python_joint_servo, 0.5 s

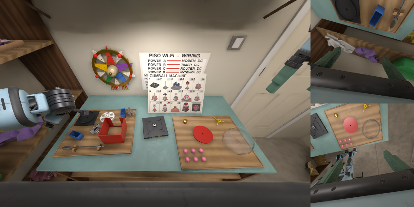R joints 5 127 23 108 129 -90 28, 357 -386 458, 0 0 -100, 0 -100 0, 110. L joints 110 66 -111 119 48 -100 -43, 441 465 232, 26 65 -71, -97 18 -19, 110. Torso joints 499. Base. Head 0 44. Camera 121 0 627, 72 0 -70, 0 -100 0
right.servo_j([0.086, 2.222, 0.401, 1.879, 2.256, -1.570, 0.484])
right.gripper.move(0.110)
left.servo_j([1.928, 1.158, -1.938, 2.069, 0.845, -1.752, -0.748])
left.gripper.move(0.110)
torso.move(0.499)
base.move(0.000, 0.000, 0.000)
head.move(0.000, 0.769)

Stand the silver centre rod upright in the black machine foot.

right.servo_j([0.088, 2.222, 0.401, 1.880, 2.256, -1.571, 0.485])
left.servo_j([1.935, 1.232, -1.924, 2.078, 1.021, -1.873, -0.727])
